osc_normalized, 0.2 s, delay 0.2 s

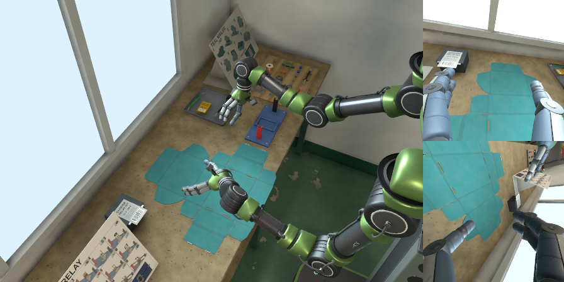R 717 -215 1042, 13 76 -64, 20 61 77, 66, tips 0 -42 145, 12 41 147, -12 41 147. L 701 95 1026, 88 -9 -46, -6 -99 8, 126, tips 0 75 145, 12 -74 147, -12 -74 147. Base. Camera 236 878 2243, 30 -59 -75, -89 -45 0

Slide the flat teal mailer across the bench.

[-0.002, 0.004, -0.109, 0.000, 0.000, 0.000, -0.04, 0.000, 0.000, 0.000, 0.000, 0.000, 0.000, 0.000, 0.000, 0.000, -0.002, 0.000, -0.114, 0.000, 0.000, 0.000, -1.00, 0.000, 0.000, 0.000, 0.000, 0.000, 0.000, 0.000, 0.000, 0.000, 0.000, 0.000, 0.000]
